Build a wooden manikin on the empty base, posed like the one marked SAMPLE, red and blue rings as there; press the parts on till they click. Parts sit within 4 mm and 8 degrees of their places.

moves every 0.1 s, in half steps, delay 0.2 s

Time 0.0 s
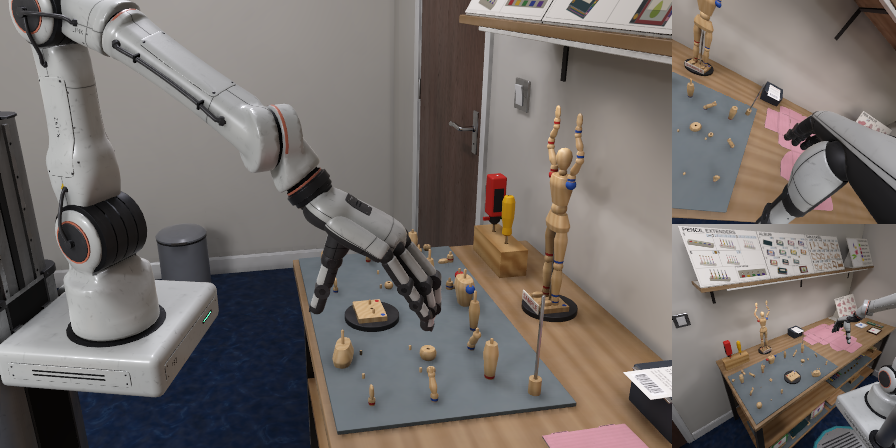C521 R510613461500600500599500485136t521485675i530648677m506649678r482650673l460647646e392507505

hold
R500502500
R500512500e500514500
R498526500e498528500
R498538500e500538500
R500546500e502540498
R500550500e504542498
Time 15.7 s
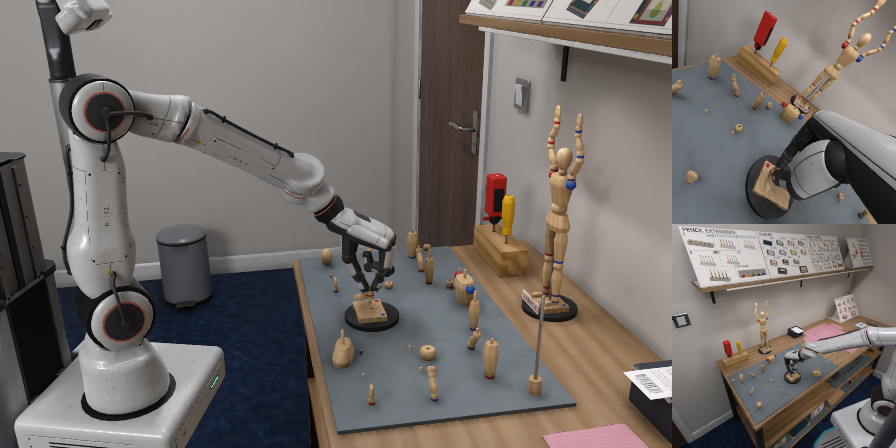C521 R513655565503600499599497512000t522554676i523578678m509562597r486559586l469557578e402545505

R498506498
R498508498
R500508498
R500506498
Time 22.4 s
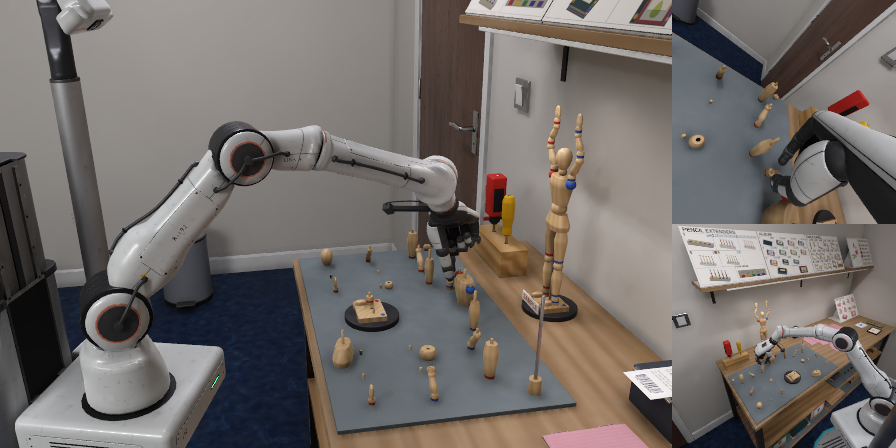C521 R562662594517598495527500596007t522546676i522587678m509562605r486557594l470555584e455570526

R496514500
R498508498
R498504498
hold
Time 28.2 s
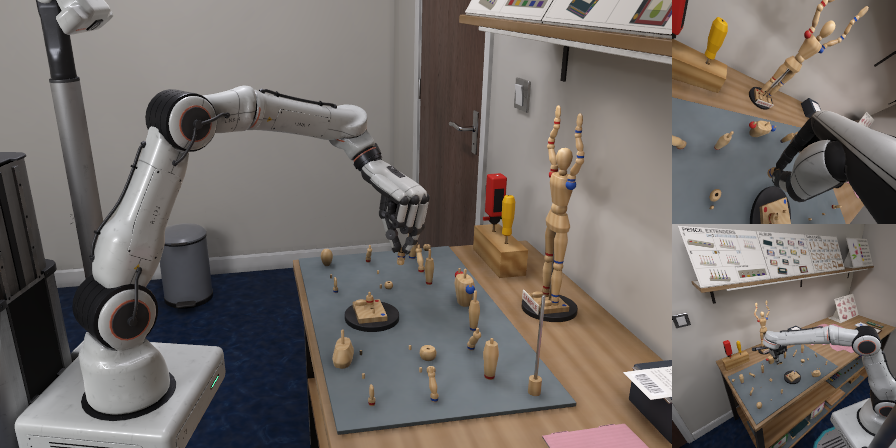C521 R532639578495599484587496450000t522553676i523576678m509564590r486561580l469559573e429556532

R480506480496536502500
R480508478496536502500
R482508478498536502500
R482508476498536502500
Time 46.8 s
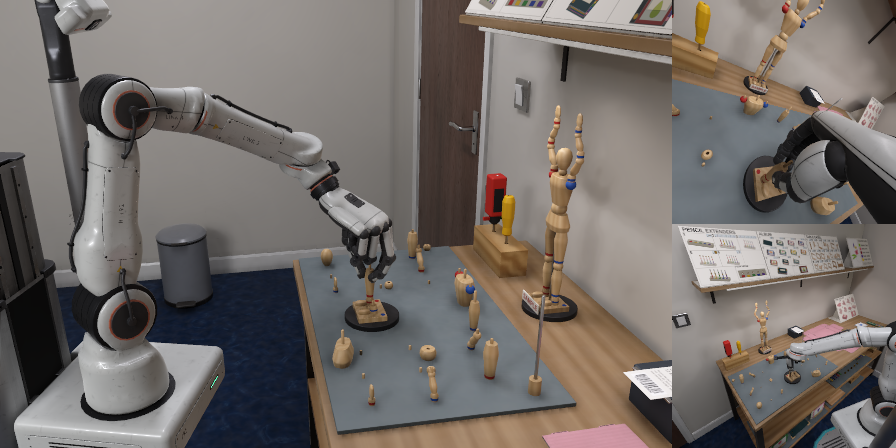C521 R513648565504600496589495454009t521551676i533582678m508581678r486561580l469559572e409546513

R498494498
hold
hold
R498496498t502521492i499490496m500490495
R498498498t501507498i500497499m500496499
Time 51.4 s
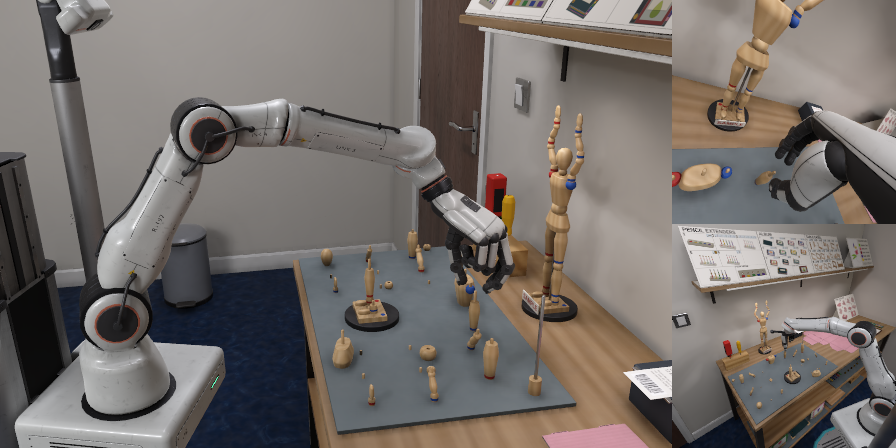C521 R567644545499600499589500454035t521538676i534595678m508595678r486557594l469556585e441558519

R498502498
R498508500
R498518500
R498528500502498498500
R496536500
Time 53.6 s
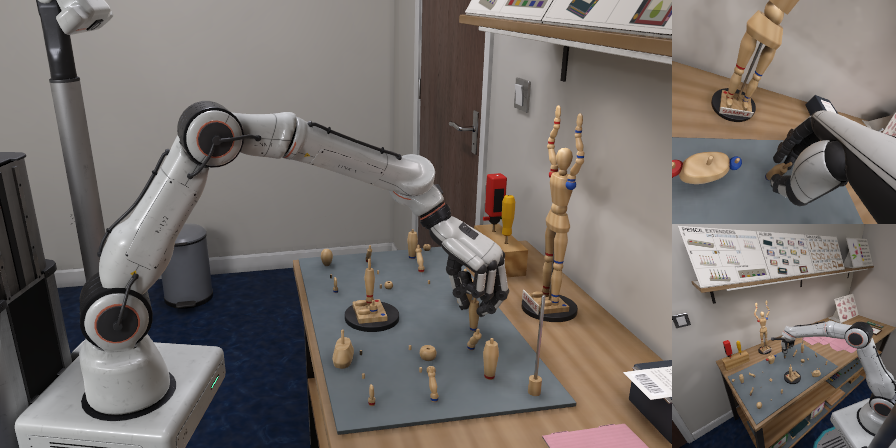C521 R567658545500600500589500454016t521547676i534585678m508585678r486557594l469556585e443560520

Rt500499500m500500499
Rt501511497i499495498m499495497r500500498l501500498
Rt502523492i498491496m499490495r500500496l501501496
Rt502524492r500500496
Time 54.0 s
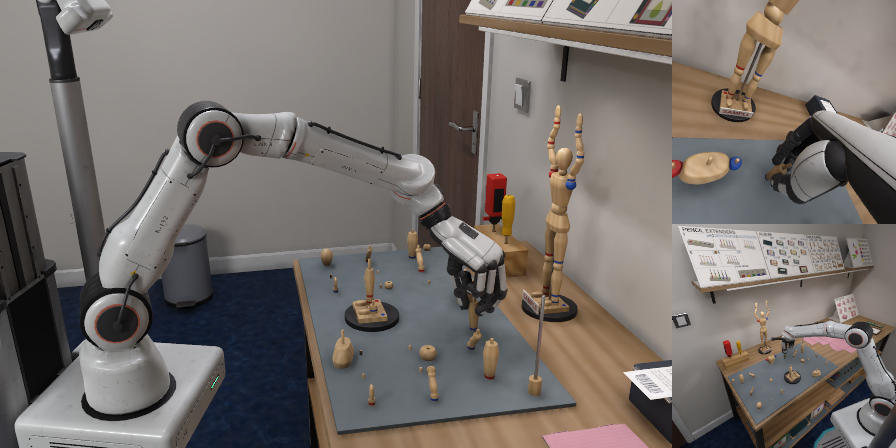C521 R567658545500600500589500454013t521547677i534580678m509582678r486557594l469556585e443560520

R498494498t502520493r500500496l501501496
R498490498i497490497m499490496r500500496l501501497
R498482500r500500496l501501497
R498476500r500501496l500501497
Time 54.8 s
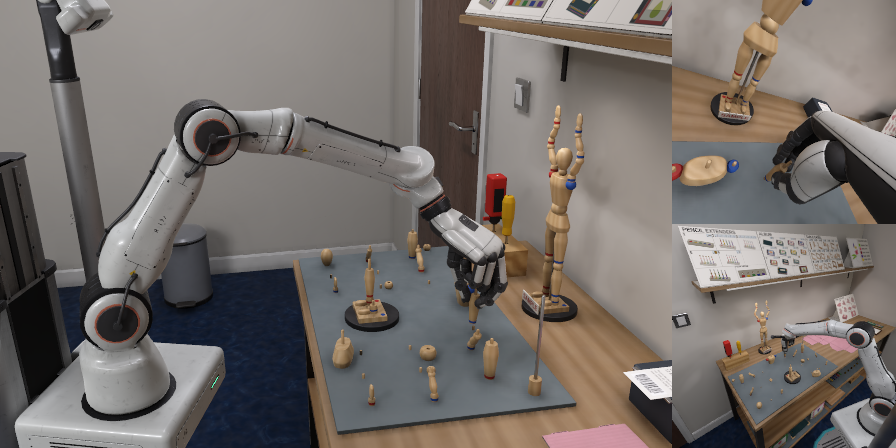C521 R566653545500600500589500454009t522550676i533581678m508581678r486558584l470558576e442559520

R498492498
R498496498r500502498
hold
hold
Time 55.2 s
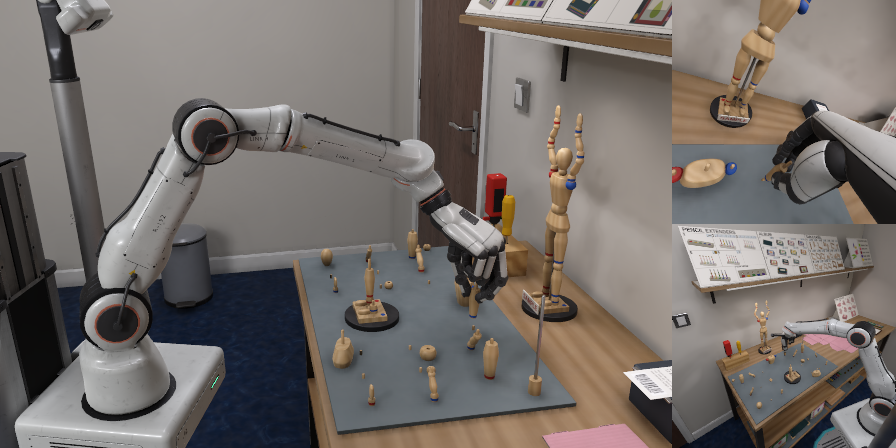C521 R567651545500600500589500454009t522550676i534581678m508581678r486559580l469559573e441558519

R490492500
R480486502
R464482504
R448480508
R432478511500500498500
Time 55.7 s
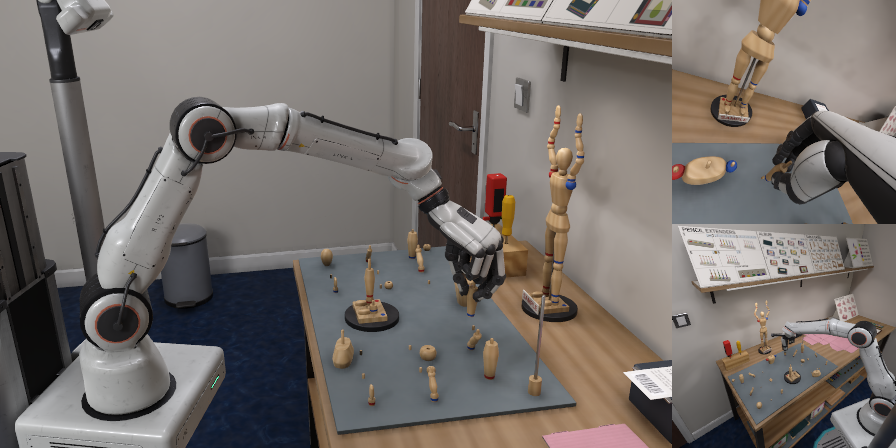C521 R565649546500600500589500454009t522550676i534581678m508581678r486560580l469559572e440557519

R420478513t501522492i498488495m500489495r499502499
R410480515t502525491i497486494m500488494
R406480515498502500500t502528490i497485494m500487494
R408482515498502500500
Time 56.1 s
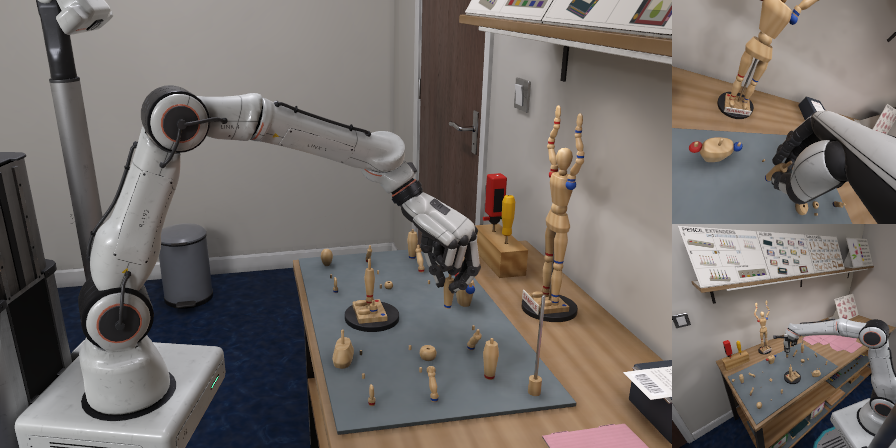C521 R551645548502600500589498454009t521550676i534580678m508581678r486560579l469559572e428551516

R412484515500500500500
R418486513m499486493
R426490511500500502500
R438494511498500502500
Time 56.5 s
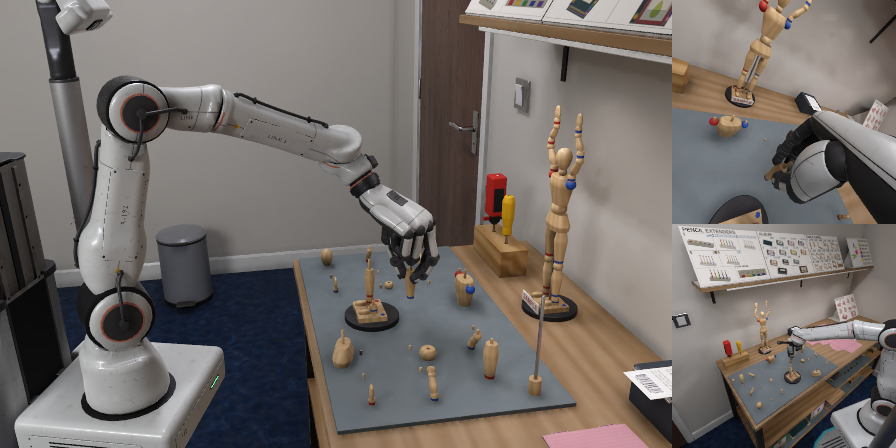C521 R531642552505600500589496454009t521550676i534580678m509581678r485561579l469559572e413546511

R450496508
R462502504500500502500
R474508502
R488512500
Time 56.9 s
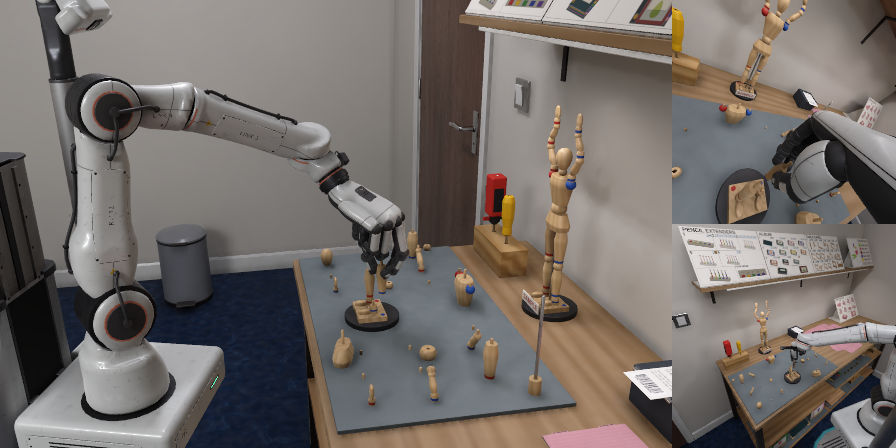C521 R518640554505600499589495454009t521550676i534580678m509581678r485561579l469559572e403545507

R496512500
hold
hold
R500498498
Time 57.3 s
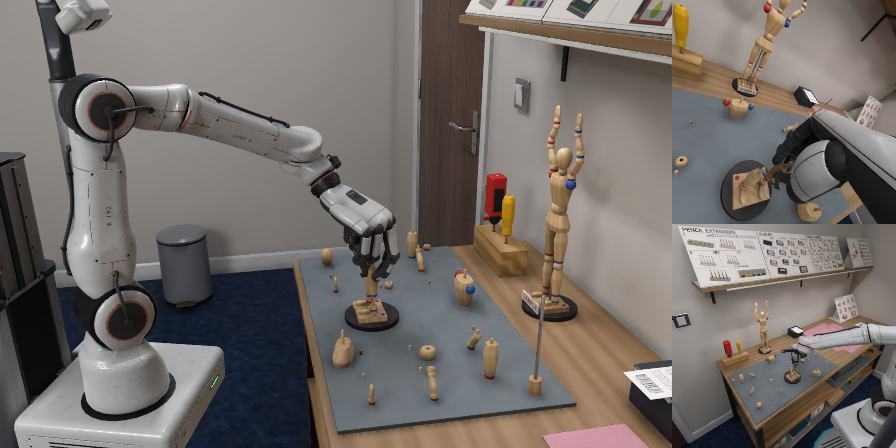C521 R514643555505600499589495454009t521550676i534580678m509581678r485561579l469559572e402545506

hold
hold
R500502498498500502500
R500506498496500504500
R500508500496500502500
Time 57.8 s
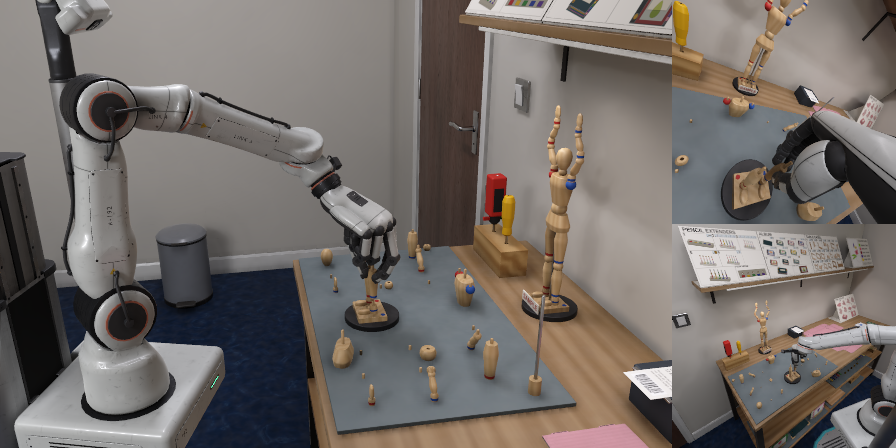C521 R514643555505600499589495454009t521550676i534580678m509581678r485561579l469559572e403545506

R500506500
R498506498
R498508498
hold
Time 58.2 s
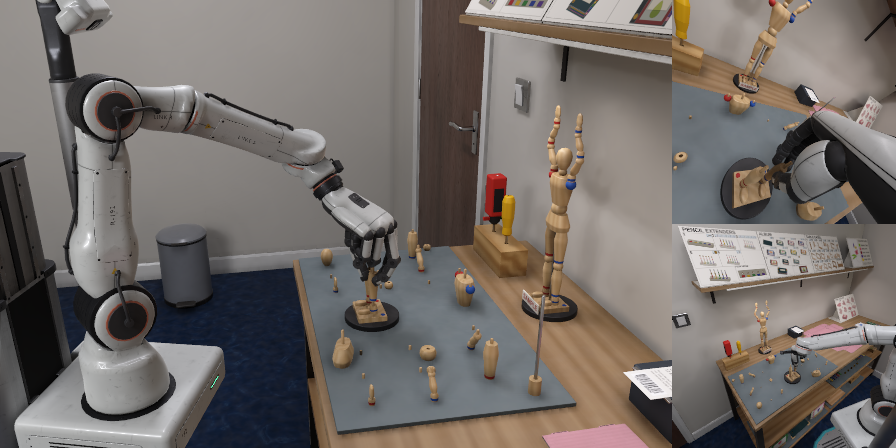C521 R514645555503600496589496454009t521550676i534580678m509581678r485561579l469559572e404545508

hold
Rt503528489
hold
hold
R500502496
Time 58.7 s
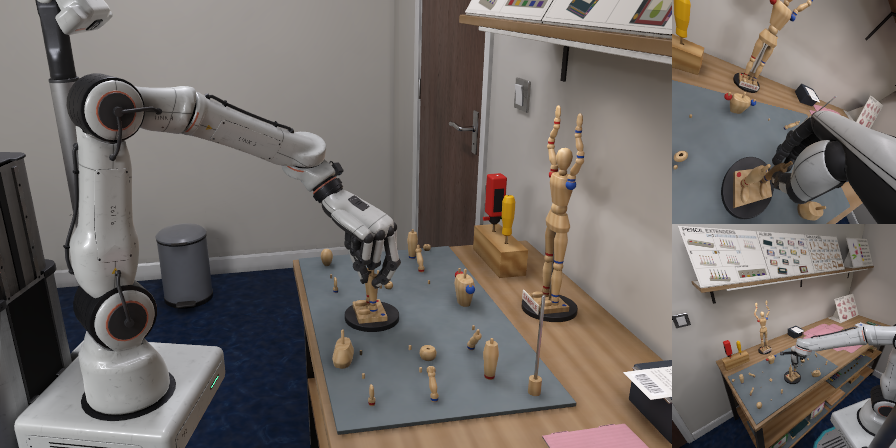C521 R514646555503600496589496454009t521550676i534580678m509581678r485561579l469559572e405545508

R500504496
R500504496
R500504498
R500508498
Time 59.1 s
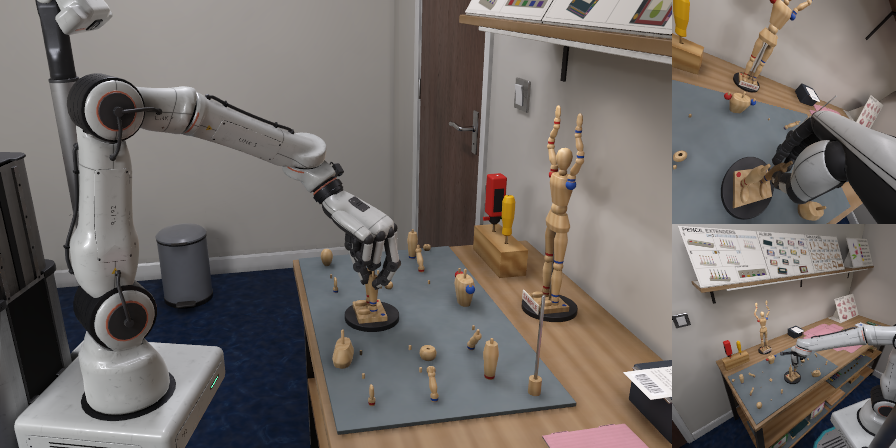C521 R514647555503600496589496454008t521551676i534580678m509581678r485561579l469559572e405545508

R498512498
R498516498
R498520498
R498520498
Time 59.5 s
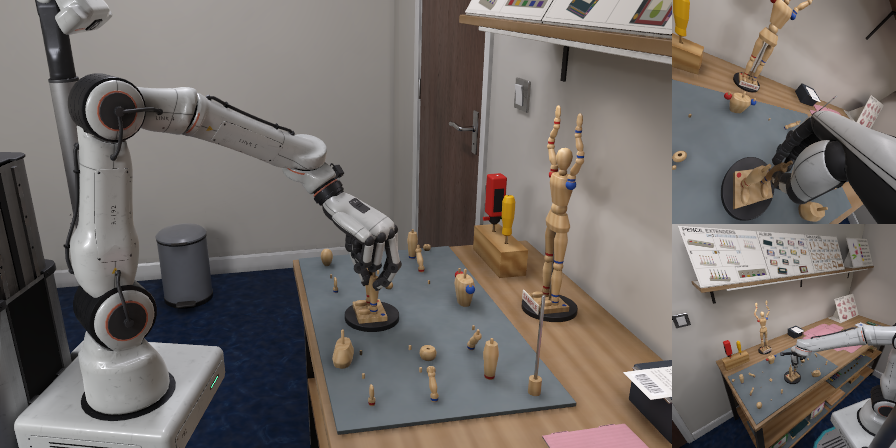C521 R515647555503600497589495454008t521551676i534580678m509581678r485561579l469559572e405545508

hold
hold
R498512496
R498506496
R498500496
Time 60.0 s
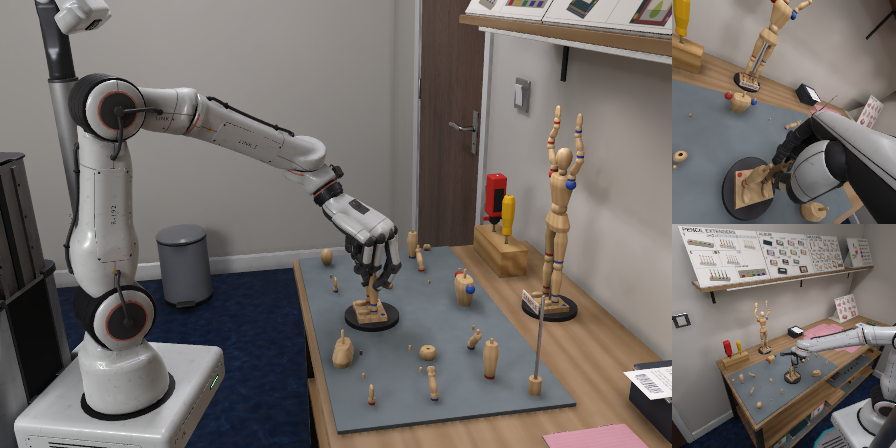C521 R515648555504600497589495454008t521551676i534580678m509581678r485561579l469559572e405545509

R498494498
R498494498
hold
hold
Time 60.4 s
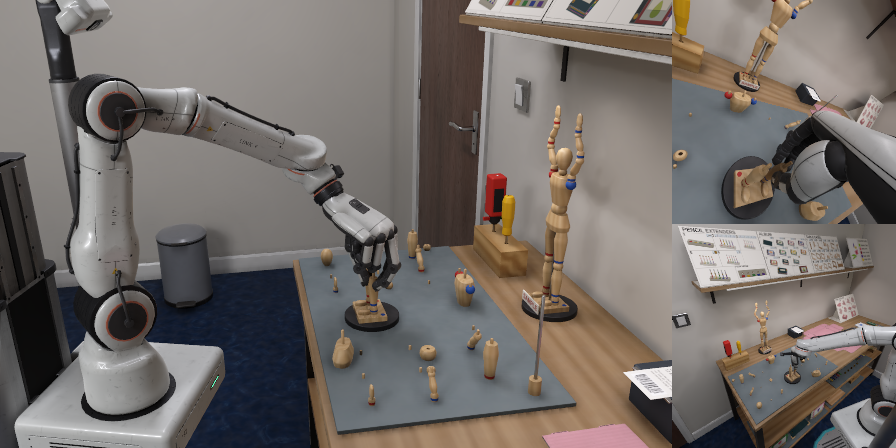C521 R514647555503600496589496454009t521551676i534580678m509581678r485561579l469559572e405545508

R500496498t501514496i498493498m499493497
R500498498t499500500i500499500m500499500l500500501
Rt500499500i500501500m500501500l500500501
Rt500499500i500502500m500502500l501500500
Rt500499500i500502500m500503500l501500500
Rt500498500i500503500m500503500
R498496498t500492500i500509500m500509500r501497504l501498503
R498492498t500489500i499511500m500510500r500498504l500499505
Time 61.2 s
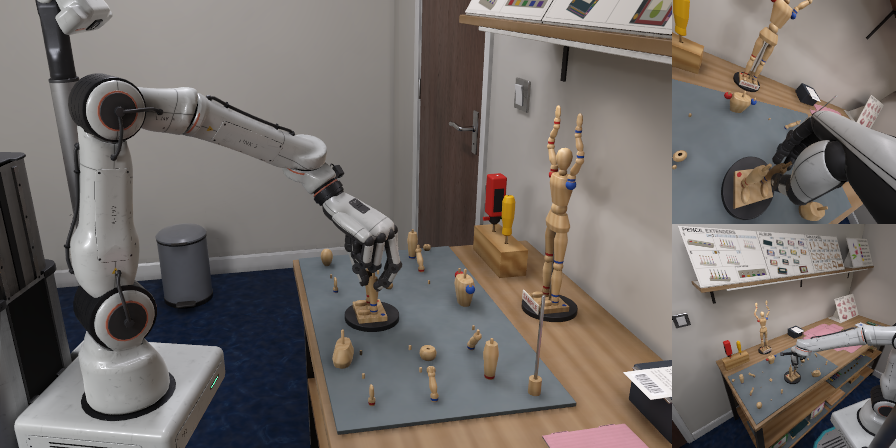C521 R515647555503600496589496454015t521547676i535583678m509584678r485561579l469560573e405545508

R498482498t500494500r500498509l500499505
R498472498r500499505l501499503
R498460498l502497505
R500452498i500501500r500500503l502497505
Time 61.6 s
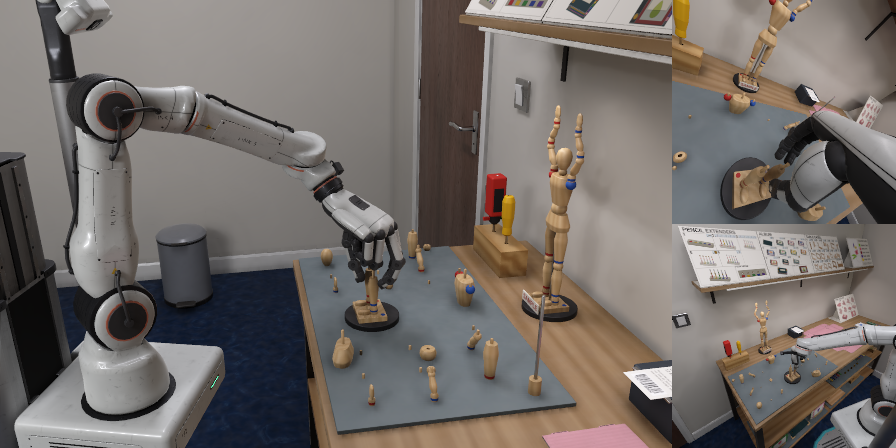C521 R514645555503600496589496454035t521538676i534594678m509594678r486558587l468558578e405545508

R500454498
R500458498r500500503l500500502
R498466498r500500503l500501502
R498478498
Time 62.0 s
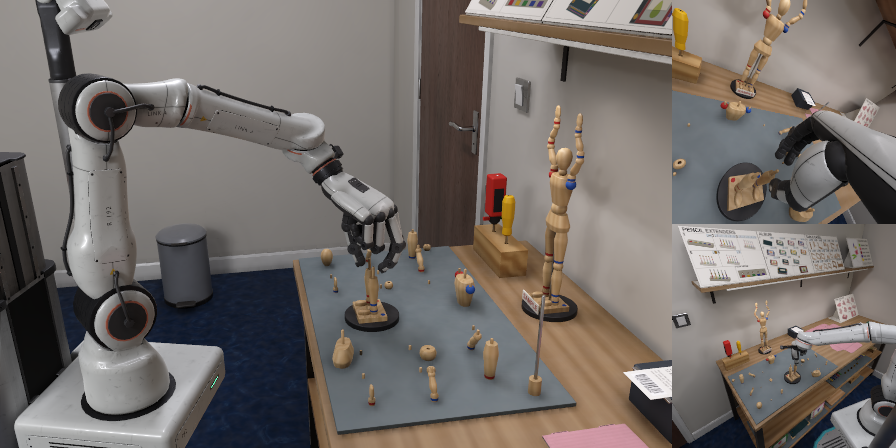C521 R515635555503600497589496454035t521538676i534595678m509595678r486558590l470555583e402545506

R500490498r500499502
hold
hold
hold
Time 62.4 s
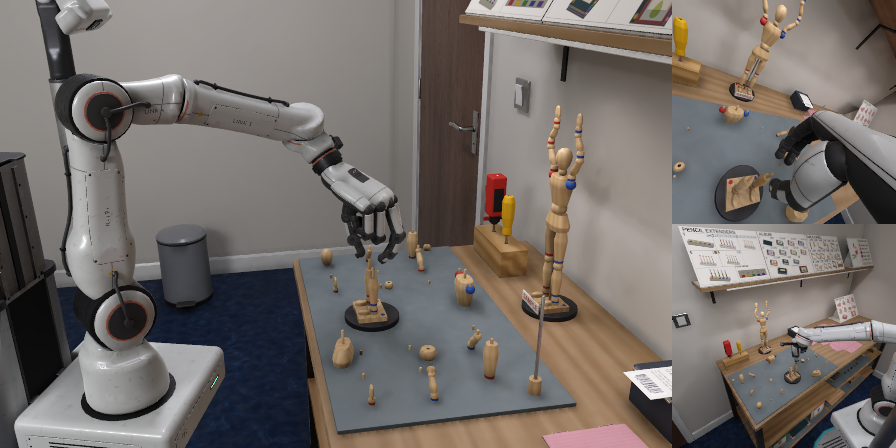C521 R515631555503600496589496454035t521538676i534595678m509595678r486557594l470556585e401545505

R498498498
Rt500494502i499508502m499495496
Rt500478503i497525503m498478480
Rt500464502i493540501m499467453
Rt501461498i494541496m501478447
Rt501469495i492526494m501494460
Rm501499481
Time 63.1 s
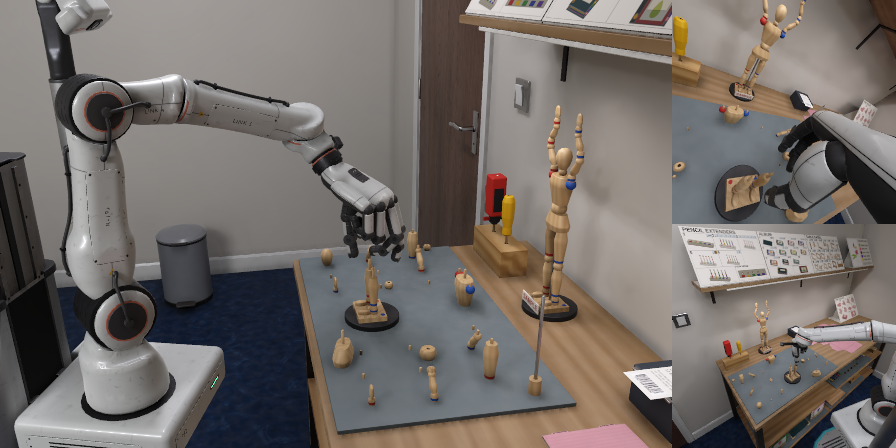C521 R514631555503600496589496454059t521515680i530623682m507569651r486557594l470556585e401545505

Ri496503499m500498491
Rm500500493
hold
hold
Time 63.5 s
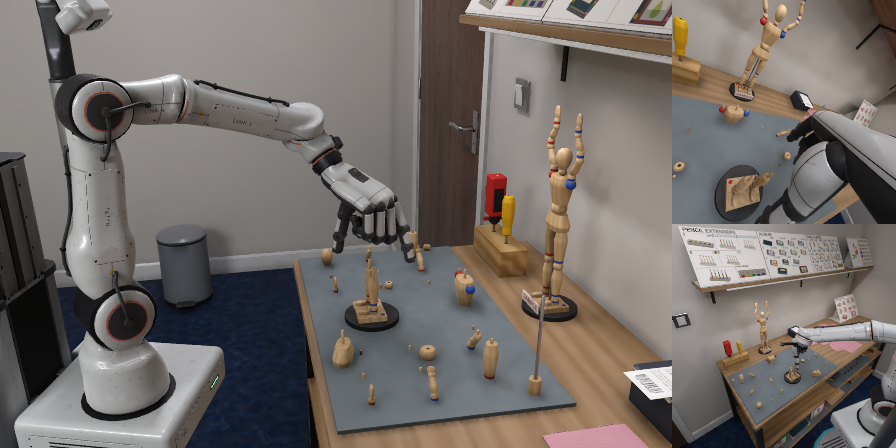C521 R514631555503600496589496454098t522485675i522649676m508561610r486557594l470556585e401545505

hold
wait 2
R500486498t499511502i500495502
R500472498t500517502i500490502
R498452500502498500500t500516501i500490501
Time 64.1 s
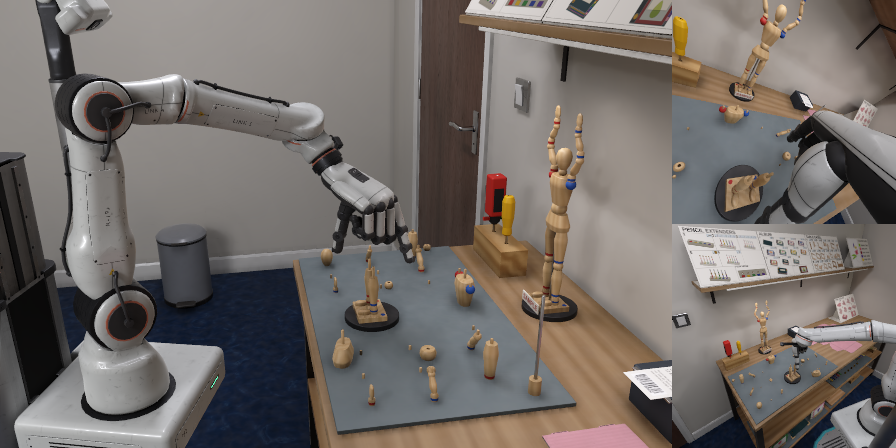C521 R514631555503600496589496454099t522484675i521649676m508562605r486557594l470556585e401545505

R498434504502496500500t500511500i500489500
R500416510502496500500t500511500i500489500
R500408518502496500500t500514500i500488500
R504410534502496500500t500512500i500488500
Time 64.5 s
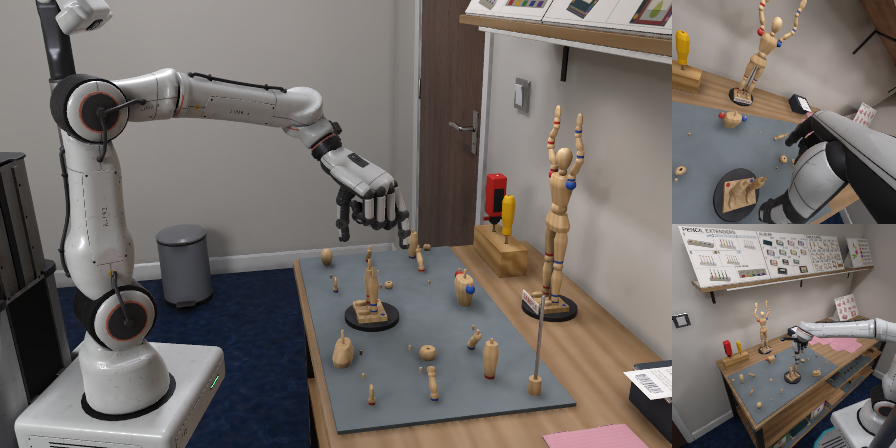C521 R515621555503600497589496455073t522504677i521635678m508562605r486557594l470556585e399545504

R506420548502494500500t500509498i500488500
R511442564502494500500t500508493i500488495
R515462574504494500500t500509486i500488488
R521486588504492500500t500506487i501488480
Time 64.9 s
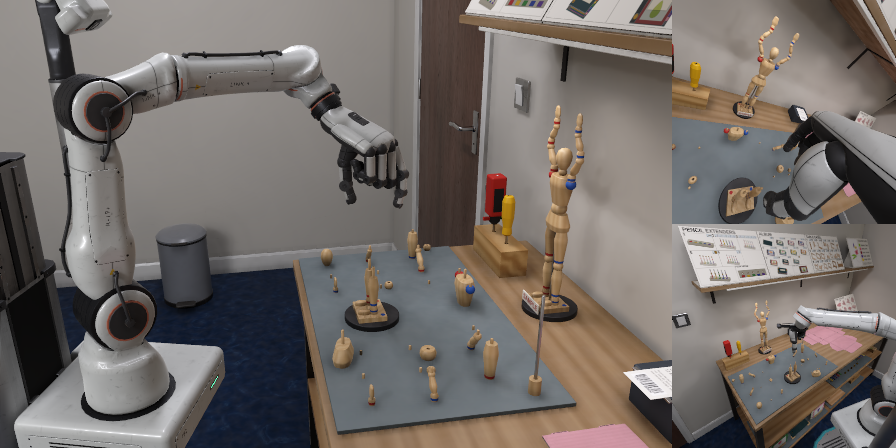C521 R516602563504600499591496458050t522519676i521618678m508562605r486557594l470556585e402545506

R525506594506490500500t500503492i502489485
R529526596506490500500t502506491i502490492
R531538590506492498500t502512493i500497498
R531546588508492498500i501496499
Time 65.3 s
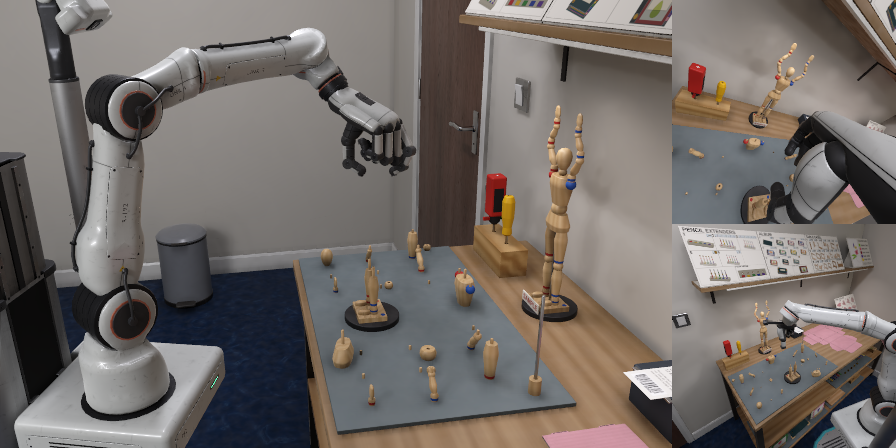C521 R520598582504600501593497463031t522528662i523600658m508562605r486557594l470556585e411547516

R533552586508490498500t499498502l500500499
R535556582508490498500t499500502i501492498m501500497r500501497l500500497
R535560580508490498500t500497499i500498500m501500500r500501500l501500500
R537562576508492498500t501504498m500500501r500500501l501500501
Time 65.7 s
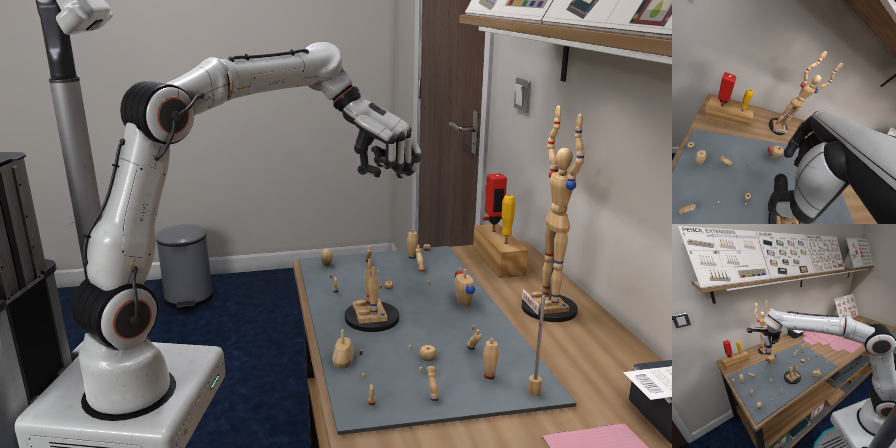C521 R527608602503600505595498470019t523538656i524595656m508562605r486557594l470556585e421552528

R537564574508492498500t502507496i501496499m499500500r500500499l501500500
R539566572508492498500t501503499i500501500m500500501r500500501l500500501
R539568570508492498500i499502501m500500501r500500501
R541572568506492498500i499503501l500500501
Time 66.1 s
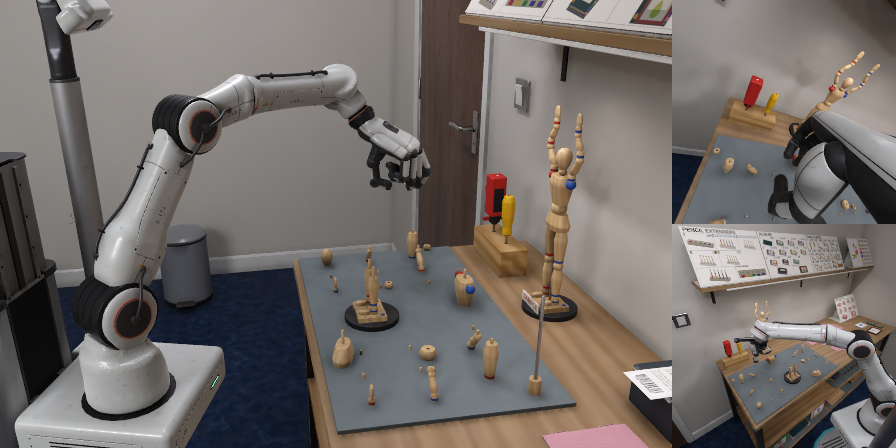C521 R535621619503600508597499476015t524540654i525591656m509562604r486557593l470556584e431560539

R541572566506492498500
R541576564508492496500
R540578560508494496500
R540576554506494498500
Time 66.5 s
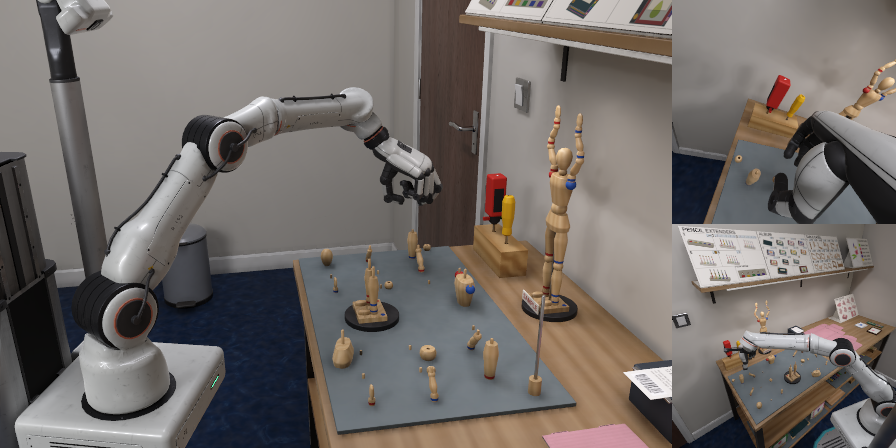C521 R544637635502599511598500482016t524540654i524593656m509562605r486557594l470555585e440573551

R538574550506494498500
R532568538506496498500
R524562528
R516552518504498498500
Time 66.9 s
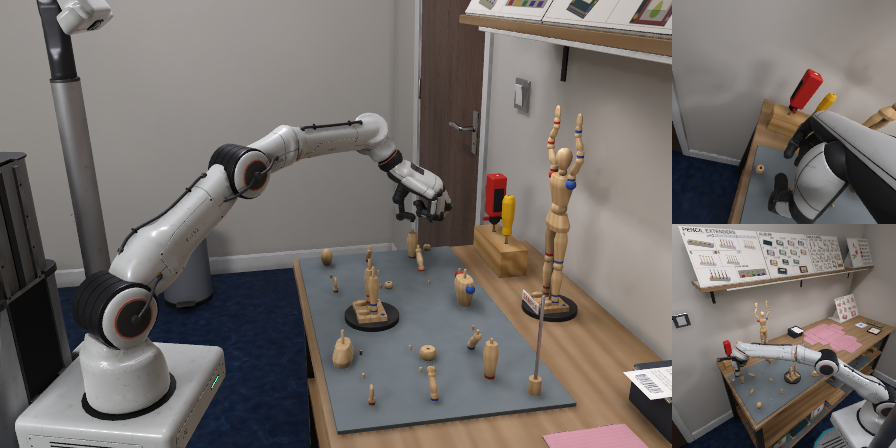C521 R552653647501599514599501486016t524540654i524593656m509562605r486557594l470555585e449590560

R508544510504496498500
R504530502
R500518498
R498508498
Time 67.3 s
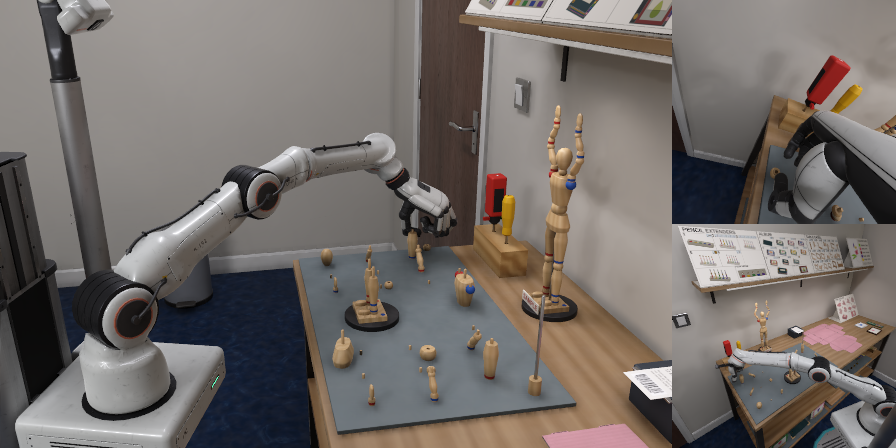C521 R556666652501599516599501489016t524540654i524593656m509562605r486557594l470555585e453600563

R498502498
hold
hold
hold
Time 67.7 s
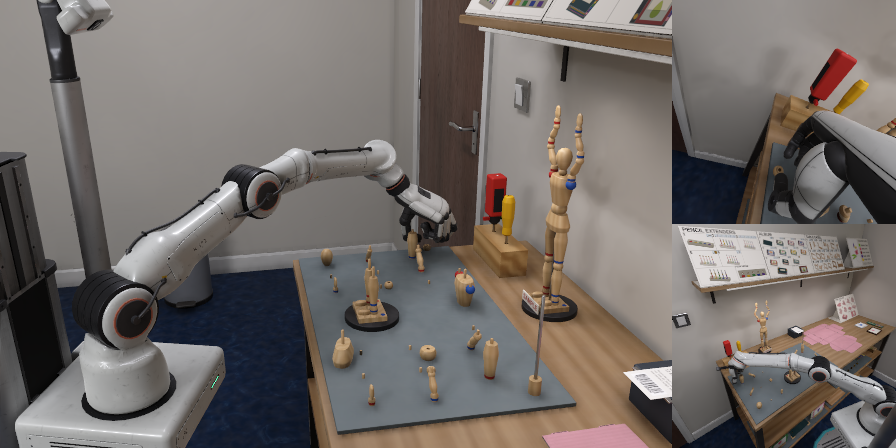C521 R557669652502599517599500489016t524540654i524593656m509562605r486557594l470555585e452600563

hold
R498496498
hold
R498496498
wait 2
R496504500
R496514500
R496522498
R498520498502500500500
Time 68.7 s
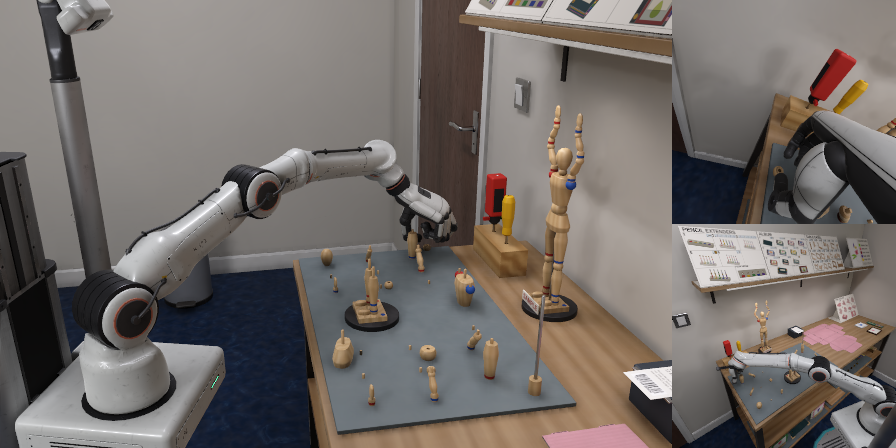C521 R557669652502599517599500489016t524540654i524593656m509562605r486557594l470555585e453600563

R498514498
R498506498
hold
hold
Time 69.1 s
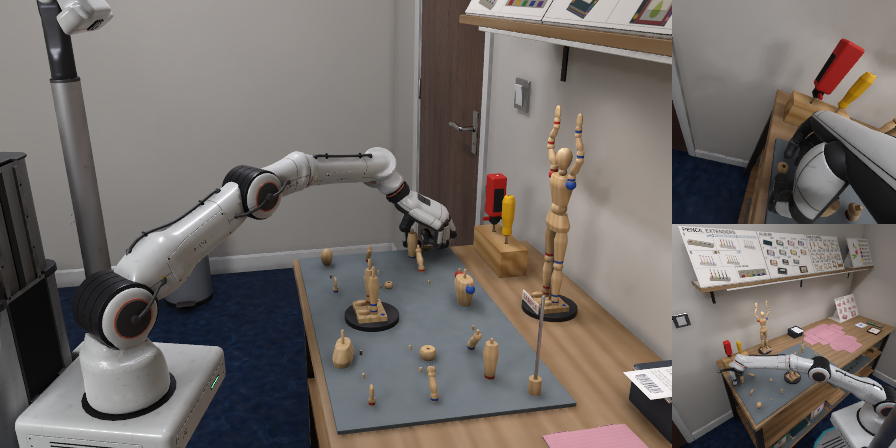C521 R557674652502598517599500489016t524540654i524593656m509562605r486557594l470555585e453600563

Rt500504500i500497500
Rt500506500i500495500
Ri501495500
Ri501495500
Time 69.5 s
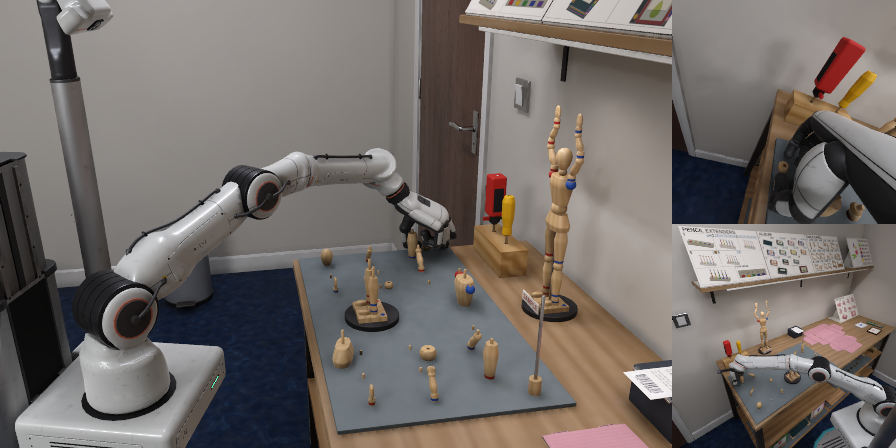C521 R556674652502598517599500489013t524542654i524592656m509562605r486557594l470555585e453600563

Ri501495500
Rt500501500i500495500
Rt500502500i500495500
Rt500503500i500495500
